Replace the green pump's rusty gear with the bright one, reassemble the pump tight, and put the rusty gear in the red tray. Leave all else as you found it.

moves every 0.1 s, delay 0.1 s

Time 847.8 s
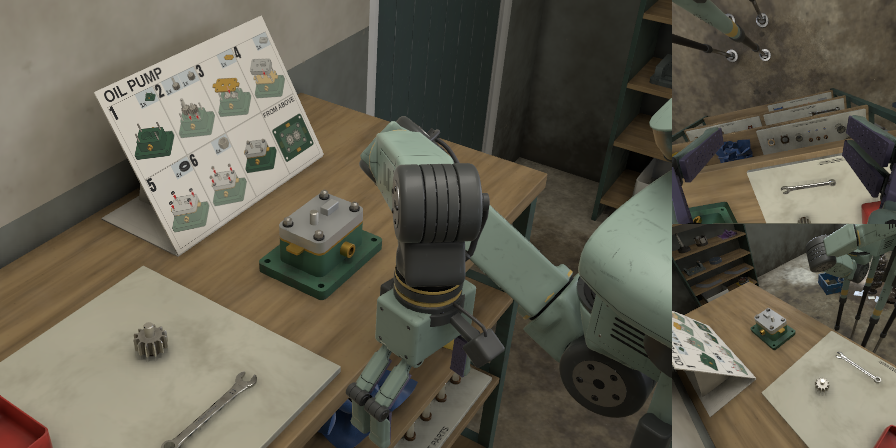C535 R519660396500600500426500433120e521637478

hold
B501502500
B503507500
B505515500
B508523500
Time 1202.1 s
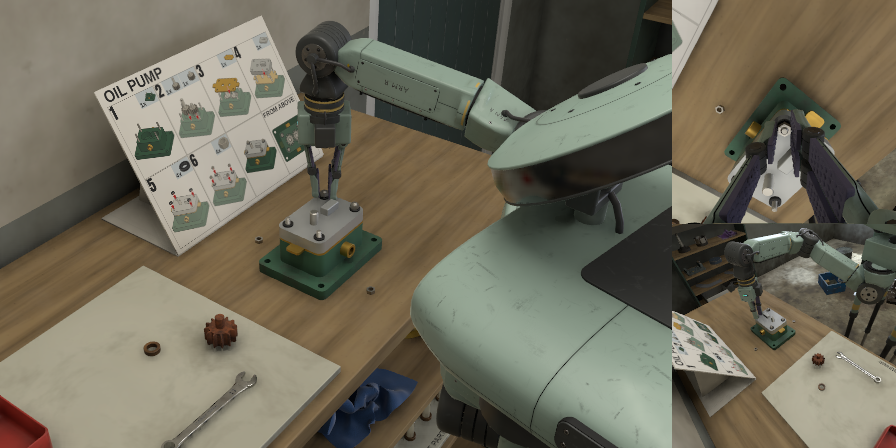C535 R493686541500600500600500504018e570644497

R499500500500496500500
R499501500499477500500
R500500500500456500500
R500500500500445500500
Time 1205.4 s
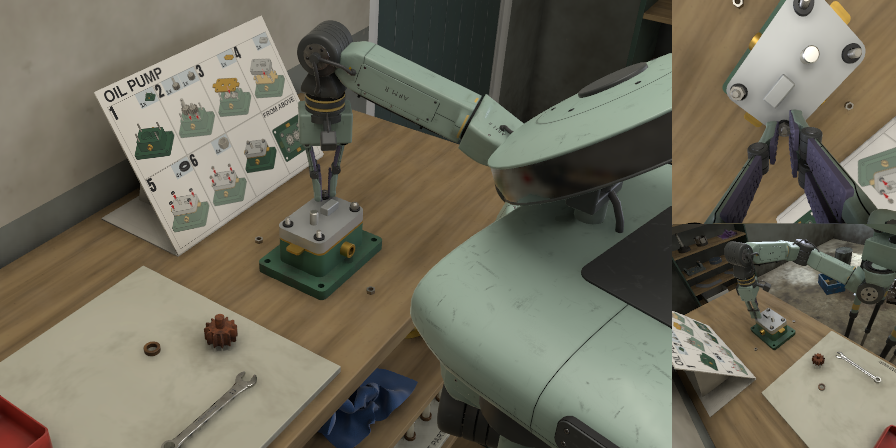C535 R493686541500600500400500493011e569654501

R500500500500554500500
R500500500500557500500
R500500500500557500500
R500500500500556500500
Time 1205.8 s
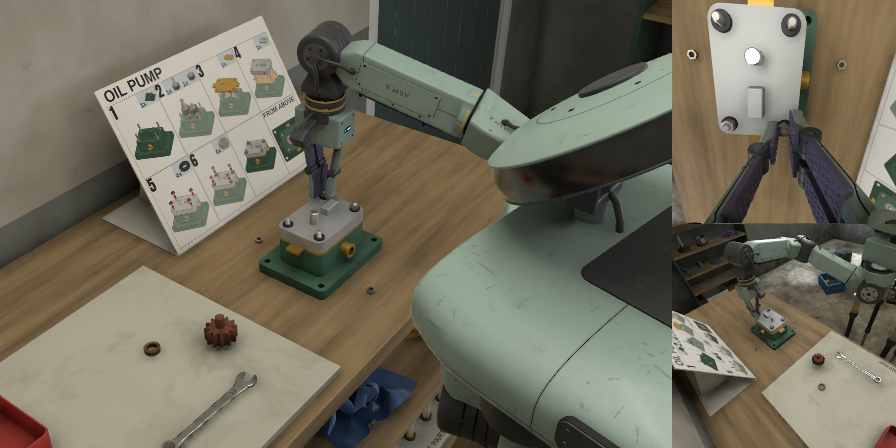C535 R493686540500600500421500561011e570650499

R500500500500557500500
R500500500500556500500
R500500500500557500500e499493497
R500500500500558500500
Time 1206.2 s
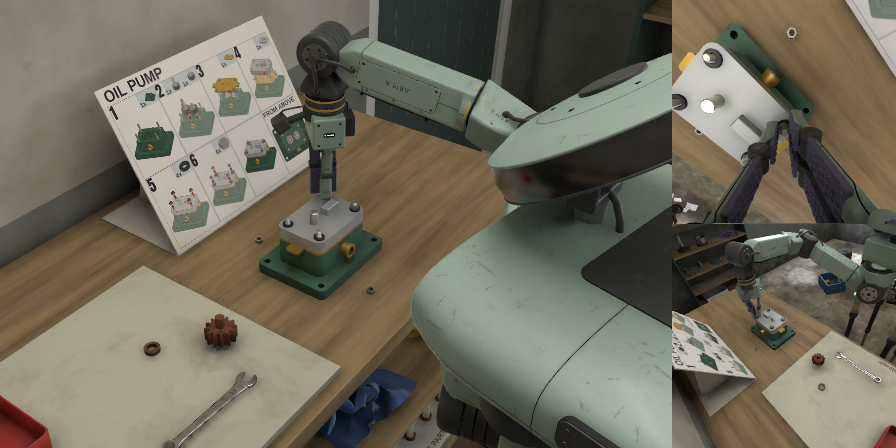C535 R493686540500600500491500600011e570644497

R500500500500557500500e499499500
R500500500500556500500e499501501
R500500500500558500500e500504502
R500500500500557500500e499502501
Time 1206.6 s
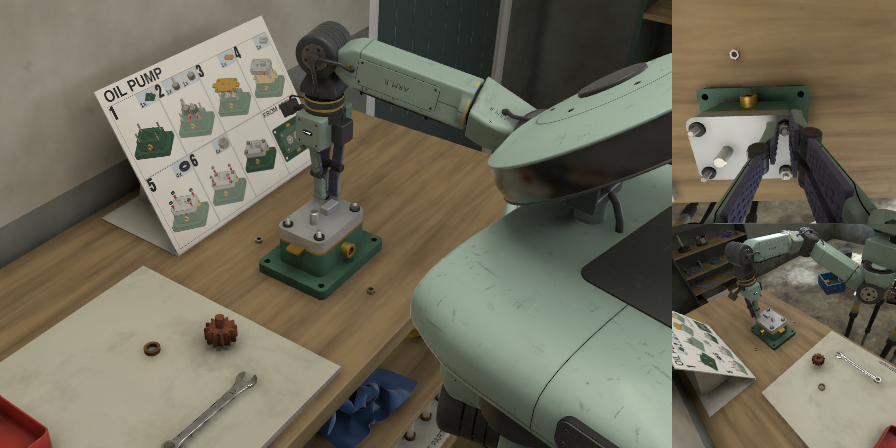C535 R493686540500600500568500574011e570643497

R501500500500549500500
R501500500500539500510
R501500500500523500508
hold
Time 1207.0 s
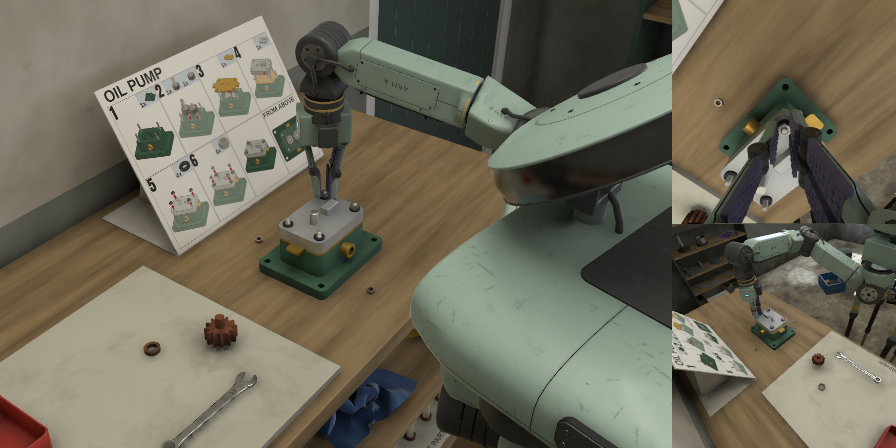C535 R493686541500600500599500511013e570642496

R500500500500501500500
R499500500500496500500
R500500500500477500500
R500500500500456500500
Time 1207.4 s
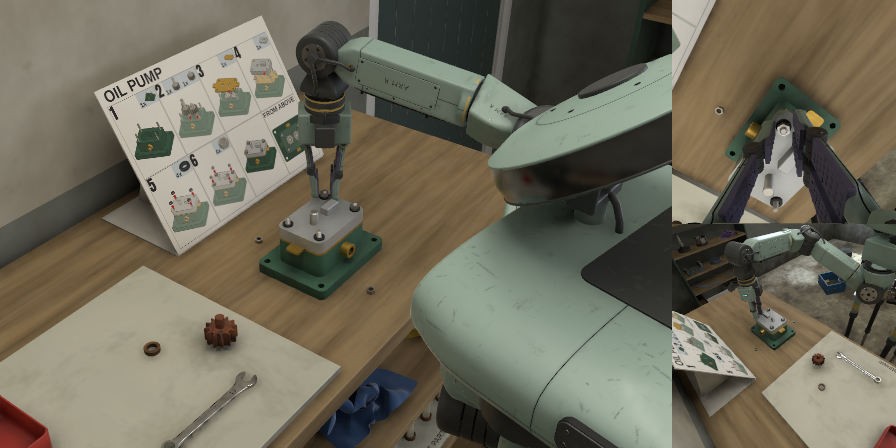C535 R493686540500600500600500505019e570642496

R500500500500445500500
R500500500500443500500
R500500500500444500500
R500501500500443500500
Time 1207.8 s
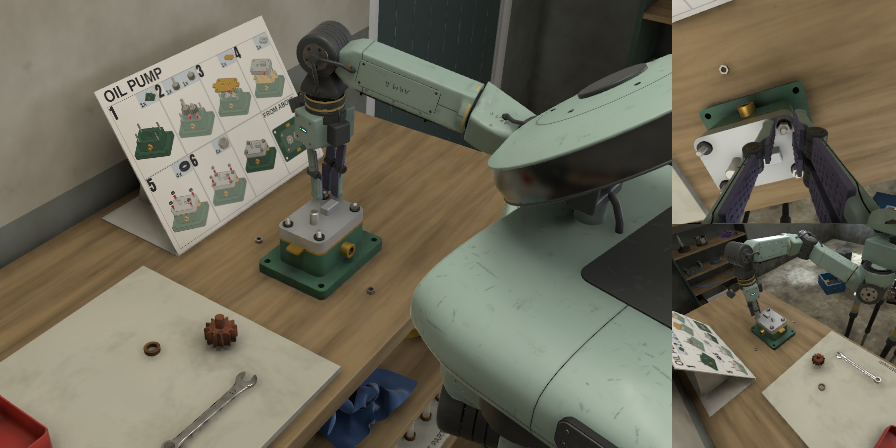C535 R493686540500600500571500570019e570647498

R500501500500443499500
R500500499500443499500
R500500500500444500500e500504502
R500500500500443500500e501500500
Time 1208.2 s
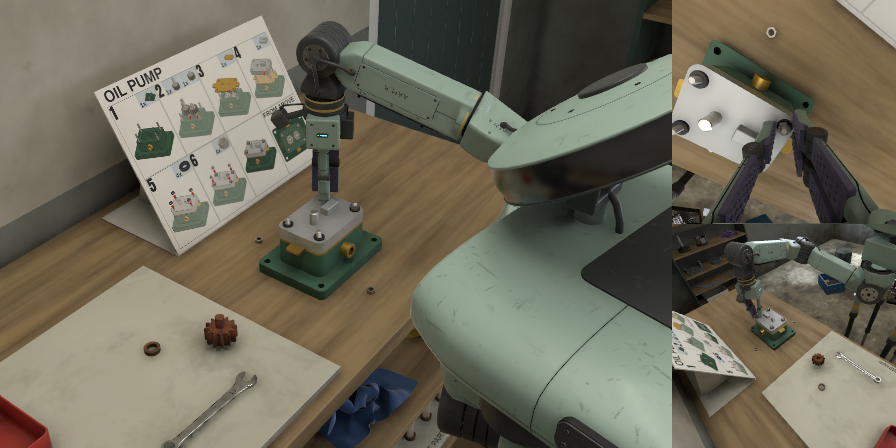C535 R493686540500600500496500600019e569653501

R501500500500443500500
R500500500500443500500e500500500
R500500501500443500500e501496498
R500499500500446500500
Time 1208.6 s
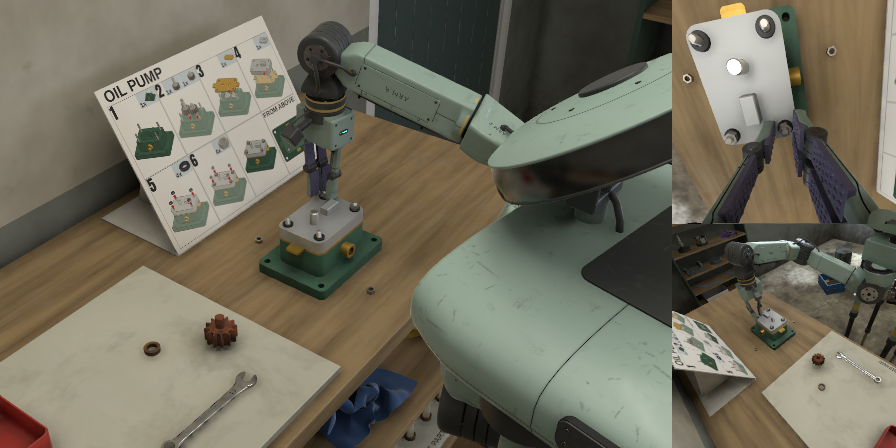C535 R493686540500600500423500563019e570653501

R500500500500452500500
R500501500500463500500e499501501
R500500500500480500500
R500499500500493500500
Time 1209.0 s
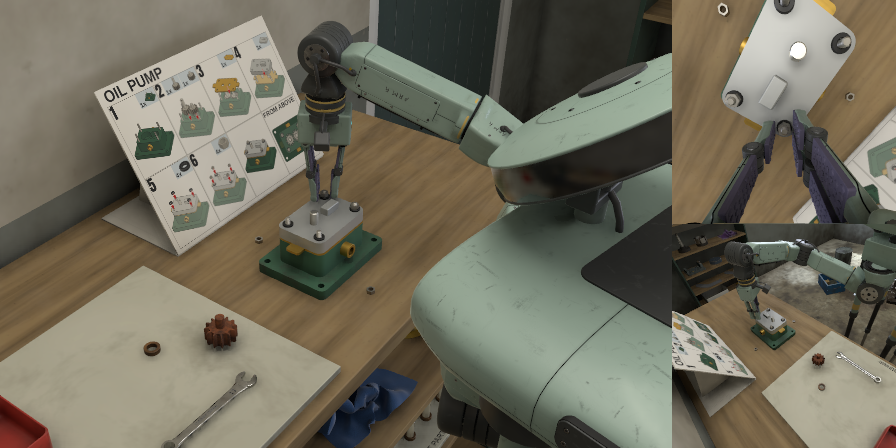C535 R493686541500600500400500500019e570654501

hold
hold
R500500500500498500500
R500500500500495500481
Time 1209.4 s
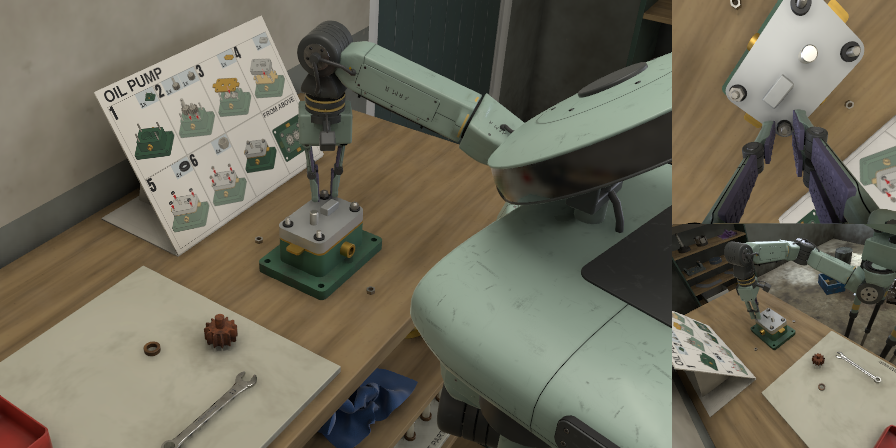C535 R493686541500600500400500494019e569654501

R500501500500496500500
hold
hold
hold
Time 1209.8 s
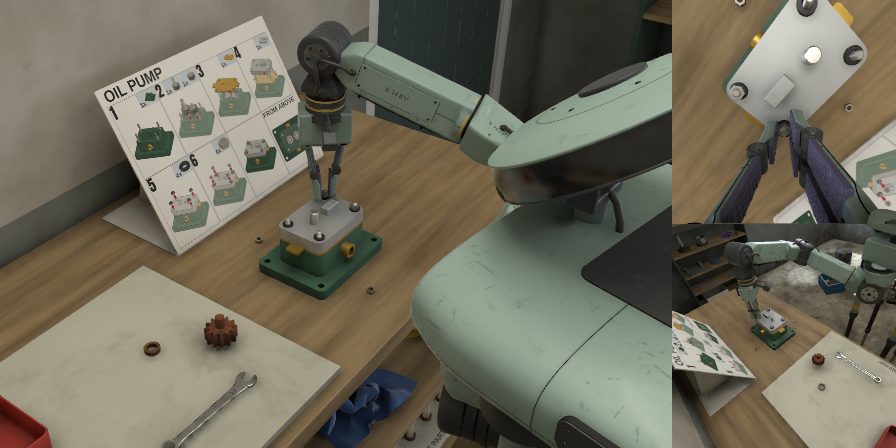C535 R493686541500600500401500489012e569654501

hold
R500500500500503500500
R500500500500523500500
R500500500500544500500
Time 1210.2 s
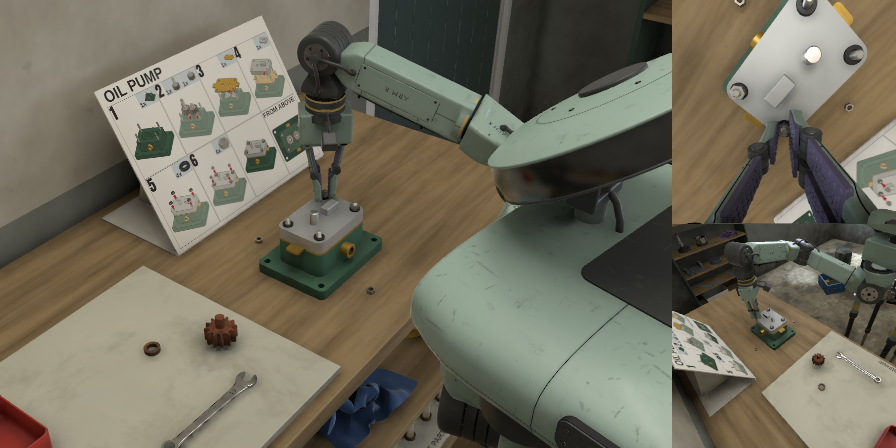C535 R493686541500600500400500490011e569654501

R500500500500555500500
R500500500500557499500
R500500500500558499500e501483492
R500500500500557500500
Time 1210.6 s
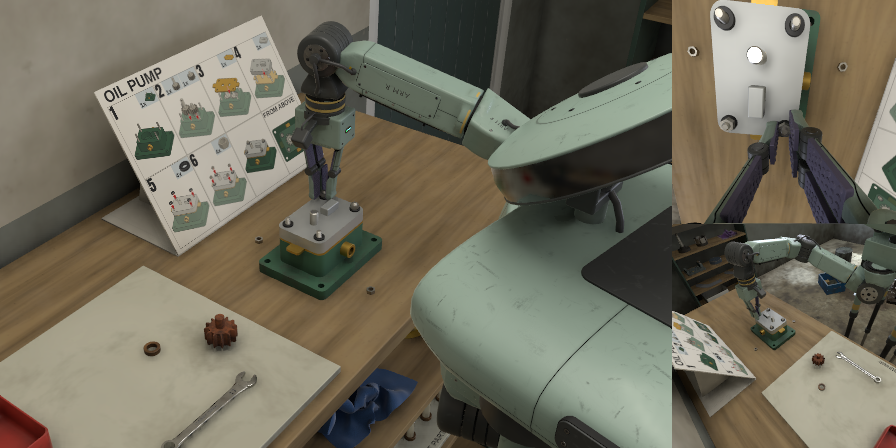C535 R493686540500600500419500558011e570650499

R500500500500557500500
R500500500500557500500e500493497
R500500500500556500500e500498499
R500500500500557500500e500498499
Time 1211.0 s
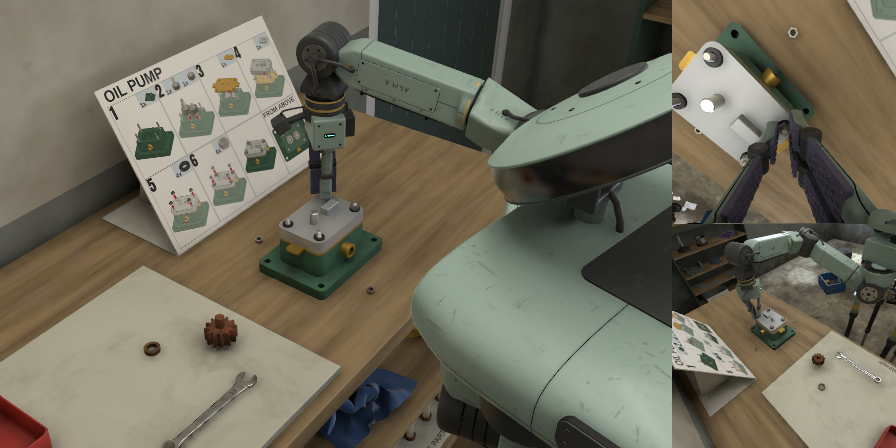C535 R493686540500600500490500599011e570644497

R500500500500557500500e500501500
R500500500500556500500
R500500500500557500500e500502501
R500500500500553500500
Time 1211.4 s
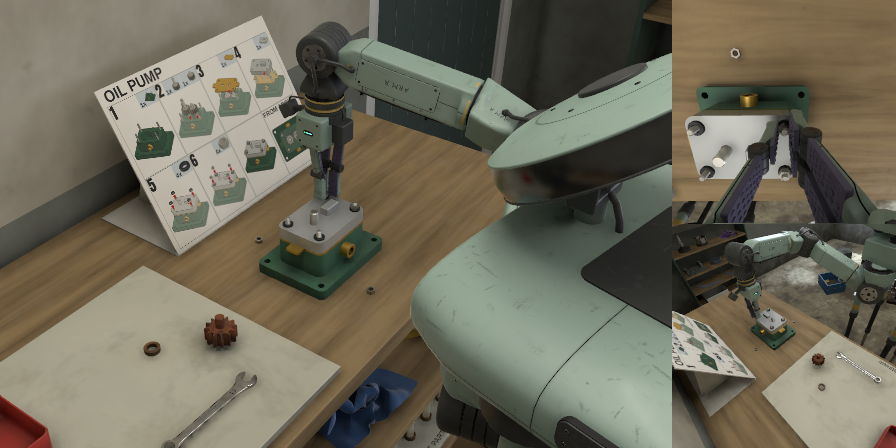C535 R493686540500600500566500575011e570643496

R500500500500534500500e500500500
hold
hold
hold
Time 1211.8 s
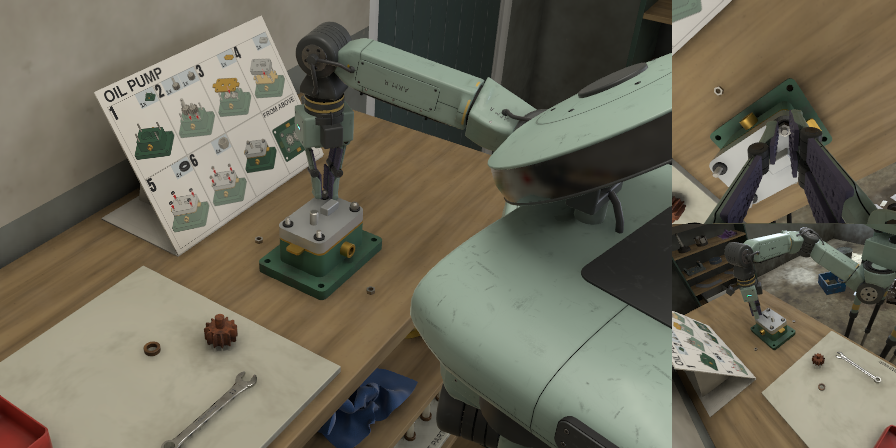C535 R493686540500600500594500534011e570644497

R501500500500501500510
hold
hold
hold
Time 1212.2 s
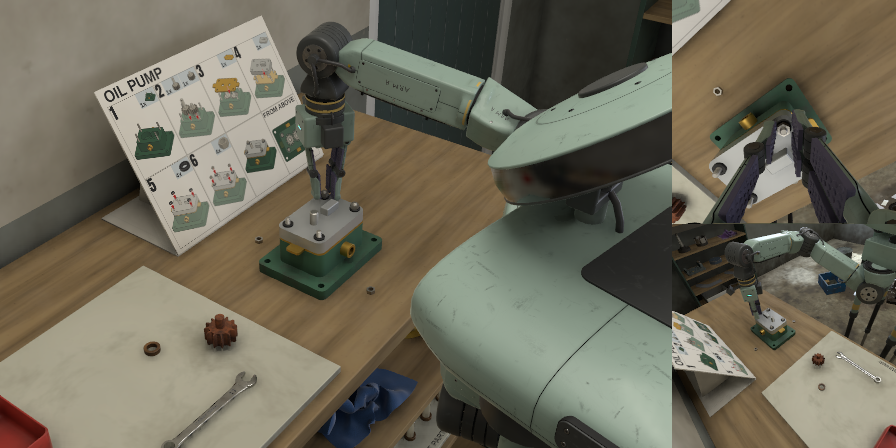C535 R493686540500600500594500534021e570644497

hold
hold
R500493500500500500504
R498486500500498500500
R488483498500485500500
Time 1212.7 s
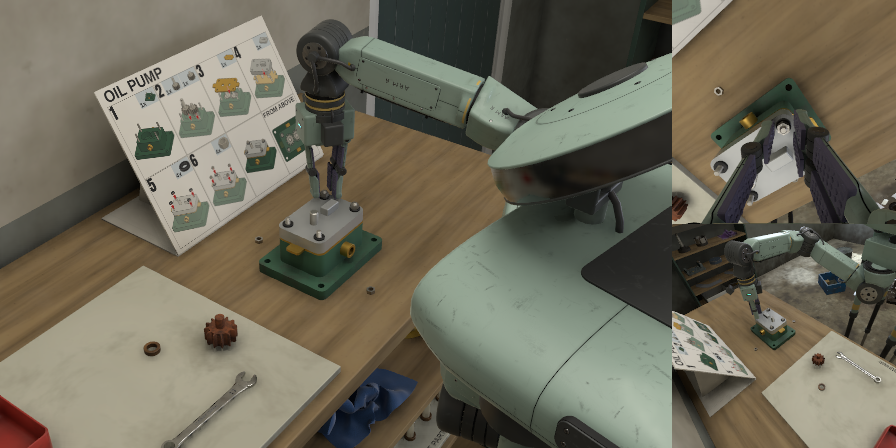C535 R493684541500600500594500534022e570643496

R476486497500469499500
R464492496500458500500
R459499496500454500500
R456503495500450500500
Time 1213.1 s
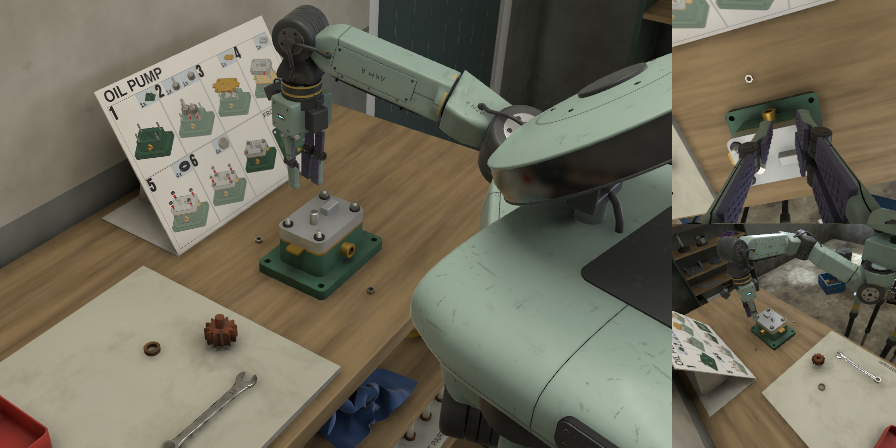C535 R482680539500600500569500572025e561643499

R458509495500449500500
R467522496500448500500
R479535498501448500500
R490540499501452501500
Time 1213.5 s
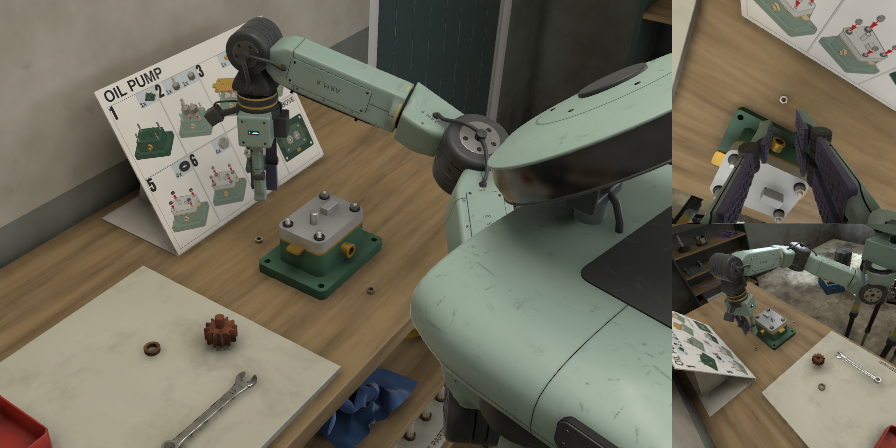C535 R466686538501600500501500600025e546649503

R497538500500457501500
R500532500500468500500
R500526500500480500500
R500514500500491500500
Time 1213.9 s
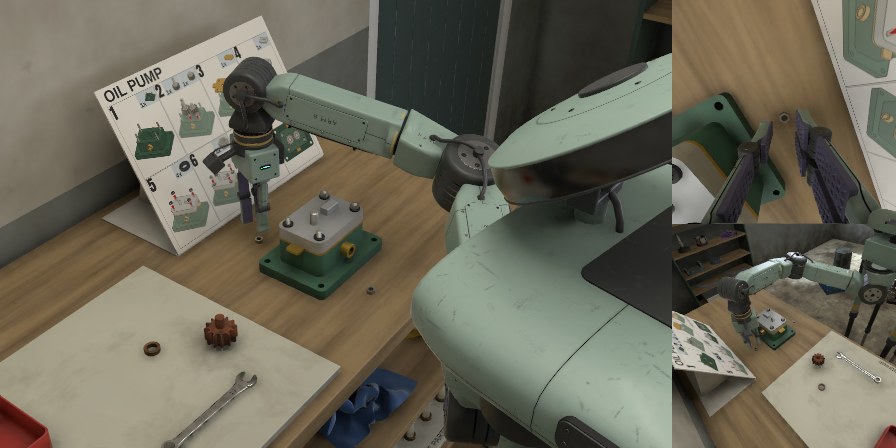C535 R465701537500600500448500586025e547659506

R500504500
hold
hold
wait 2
R500506500
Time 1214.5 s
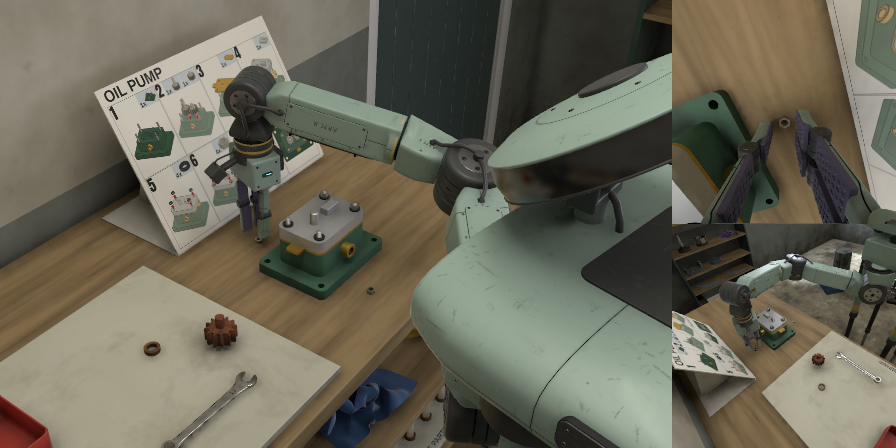C535 R465703537500600500444500583025e547661507

R500512500
R500514500
R501511500
R501506500
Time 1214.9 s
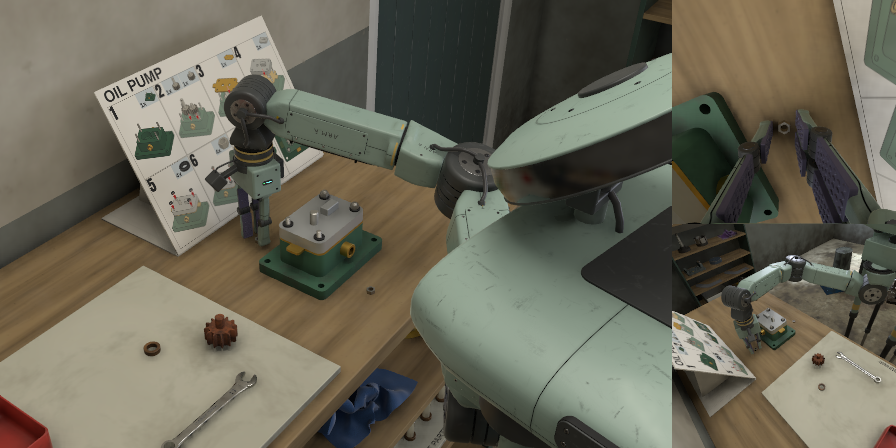C535 R465708537500600500445500583025e548663507

R500502500
hold
R500500500500500500475
hold
hold
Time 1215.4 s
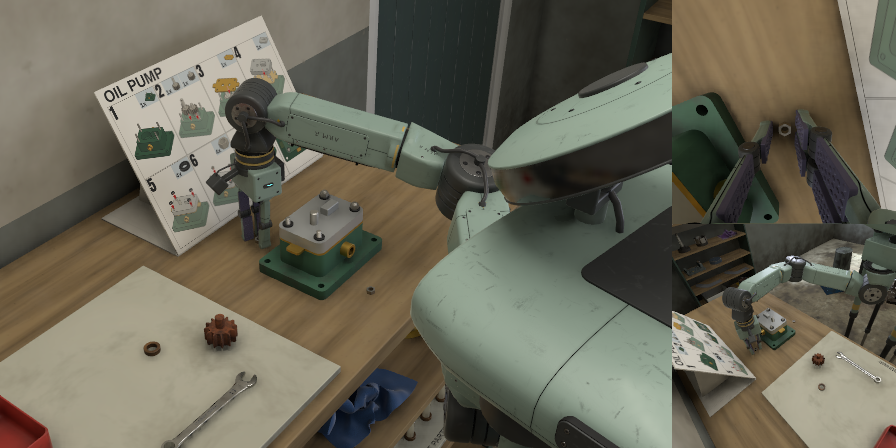C535 R465709537500600500445500583023e548664507

hold
hold
hold
hold
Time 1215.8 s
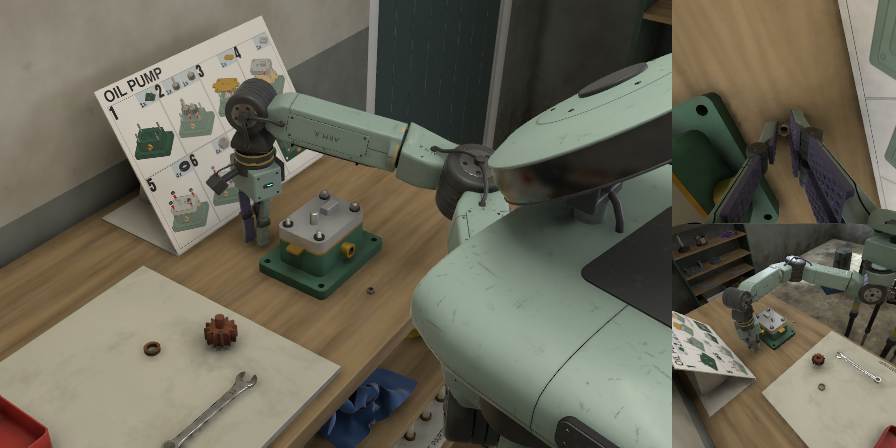C535 R465709537500600500445500583013e548664507

hold
hold
hold
R500495500
R500489500
